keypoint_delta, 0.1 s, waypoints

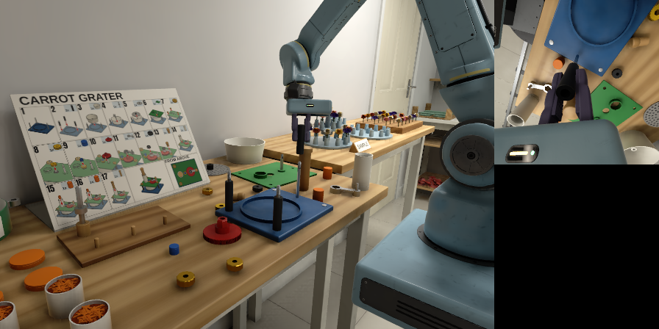R 124 155 791, -1 94 -35, -100 0 3, 16. Camera 328, 0 28 96, 100 -2 0

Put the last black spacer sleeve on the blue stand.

R499510501493500500506500500
